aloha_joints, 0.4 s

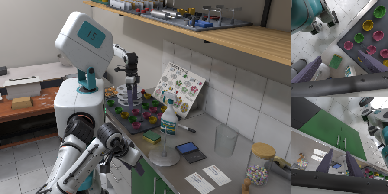R joints 134 114 -88 131 120 -105 -17, 263 -369 212, 34 37 -86, -73 68 0, 44. L joints 144 56 -112 131 127 -86 54, 300 196 208, 4 -7 -100, 25 97 -6, 128. Torso joints 386. Base. Camera 197 -1117 878, 12 89 -43, 99 -12 2
[2.514, 0.981, -1.949, 2.279, 2.210, -1.505, 0.948, 1.00, 2.341, 1.991, -1.533, 2.287, 2.089, -1.833, -0.298, 0.34, 0.386, 0.000, 0.000, 0.000]

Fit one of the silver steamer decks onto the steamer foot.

[2.561, 0.923, -2.051, 2.302, 2.216, -1.472, 0.833, 1.00, 2.342, 1.988, -1.531, 2.285, 2.091, -1.834, -0.295, 0.34, 0.385, 0.000, 0.000, 0.000]
